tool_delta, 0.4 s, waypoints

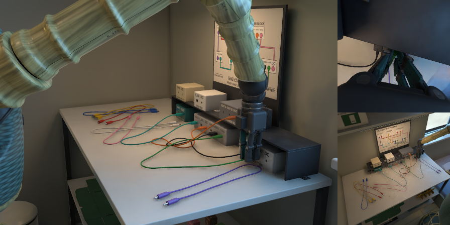R 254 420 1058, 1 100 0, 40 0 -92, 12. Camera 464, 0 26 97, 100 1 0

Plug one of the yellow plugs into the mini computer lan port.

R498501497500500500509
